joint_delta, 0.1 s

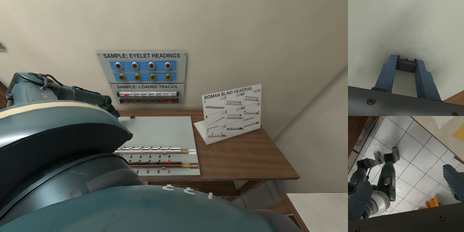R joints 168 73 -124 120 -50 115 -131, 267 -329 490, 0 0 -100, 0 -100 0, 110. L joints 61 90 -108 67 113 -47 -45, 245 676 38, 0 0 -100, 21 98 0, 29. Torso joints 481. Base. Head 40 43. Camera 93 53 615, 56 47 -68, 64 -77 0

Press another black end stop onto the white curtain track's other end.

L500500500500500500500488 B500500500 E500500
